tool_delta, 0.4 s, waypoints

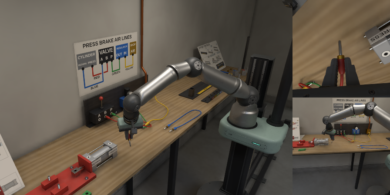R -74 652 963, -9 95 30, -95 1 -31, 12. Camera 1598, 1 42 91, 100 -2 0

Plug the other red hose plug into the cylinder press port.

R488551466491453488488
